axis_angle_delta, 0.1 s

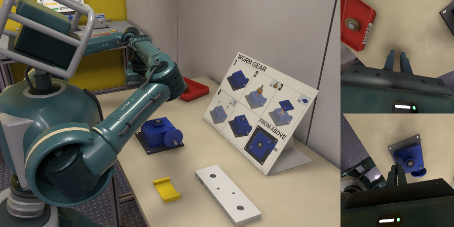R 344 194 151, 0 0 -100, 99 -13 0, 5. L 436 411 131, 29 0 -96, -78 -58 -24, 17. Base. Camera 29 -831 666, 33 82 -47, 92 -38 -2

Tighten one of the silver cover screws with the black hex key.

right position: 0.0 0.1 -0.2; rotation: 0.19 -0.07 -0.98 1.5; gripper: 0.0
left position: 0.0 0.1 0.0
base: 0.0 0.0 0.0
